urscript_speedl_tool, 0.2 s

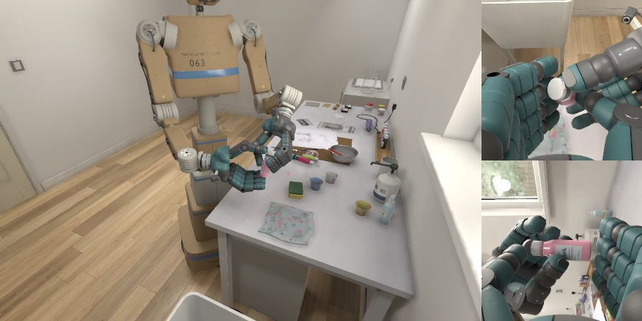R 67 467 760, 99 1 -12, -1 100 2, 98, tips 0 -63 180, 43 61 183, 14 61 183, -14 61 183, -43 61 183. L 98 454 760, -33 70 -64, -89 -1 45, 20, tips 0 30 179, 43 -15 183, 14 -15 183, -14 -15 183, -43 -15 183. Camera 750, 0 51 86, 100 0 0

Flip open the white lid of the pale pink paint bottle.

speedl(in_tool([0.000, 0.000, 0.000, 0.00, 0.00, 0.00]), a=5) # right
rq_move(90) # right
set_thumb([0.000, 0.014, 0.001]) # right
set_index([0.000, 0.000, 0.000]) # right
set_middle([0.000, 0.000, 0.000]) # right
set_ring([0.000, 0.000, 0.000]) # right
set_little([0.000, 0.000, 0.000]) # right
speedl(in_tool([0.000, 0.000, 0.000, 0.00, 0.00, 0.00]), a=5) # left
rq_move(247) # left
set_thumb([0.000, 0.000, 0.000]) # left
set_index([0.000, 0.000, 0.000]) # left
set_middle([0.000, 0.000, 0.000]) # left
set_ring([0.000, 0.000, 0.000]) # left
set_little([0.000, 0.000, 0.000]) # left
